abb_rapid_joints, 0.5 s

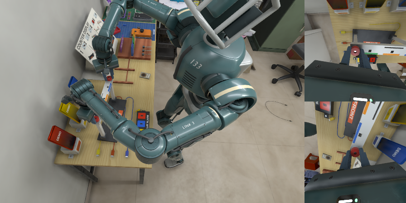R joints 106 39 -109 105 -81 78 139, 449 -158 216, 1 0 -100, 97 23 1, 25. L joints 91 18 -90 75 90 -91 -153, 531 68 216, 1 1 -100, -51 -86 -1, 25. Torso joints 466. Base. Camera 409 456 906, -18 -51 -84, -97 24 6
T_ROB_R: MoveAbsJ [106.0,39.0,-109.4,104.8,-80.7,78.2,139.4], vmax, fine, tool0;
T_ROB_R: g_MoveTo 24.8;
T_ROB_L: MoveAbsJ [90.7,18.2,-90.1,75.3,90.0,-90.6,-153.3], vmax, fine, tool0;
T_ROB_L: g_MoveTo 24.9;
Set_torso [465.8];
Set_base [0.0,0.0,0.0];

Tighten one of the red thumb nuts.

T_ROB_R: MoveAbsJ [106.4,38.9,-110.4,104.7,-80.4,76.8,165.1], vmax, fine, tool0;
T_ROB_R: g_MoveTo 0.2;
T_ROB_L: MoveAbsJ [90.7,17.9,-90.2,75.0,90.0,-90.8,-165.9], vmax, fine, tool0;
T_ROB_L: g_MoveTo 0.0;
Set_base [-0.1,-0.1,0.0];
